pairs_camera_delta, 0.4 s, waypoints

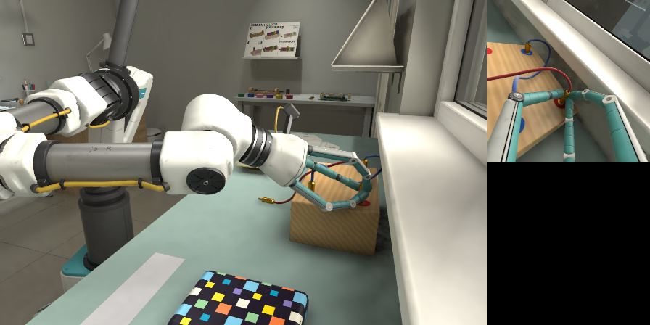R 206 48 566, 87 33 36, 26 31 -92, 5, tips 0 -17 198, 5 3 199, -3 3 199. Base. Camera 340, 0 -95 -32

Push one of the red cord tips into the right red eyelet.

position x=-1 y=+4 z=+1 rotation rx=+0.4 ry=-0.1 rz=+0.7 grip=+5 thumb thumb_x=+0 thumb_y=+14 thumb_z=-4 index index_x=-17 index_y=-10 index_z=-8 middle middle_x=+17 middle_y=-11 middle_z=-9 | base forward=+0 left=+0 turn_left=+0.0
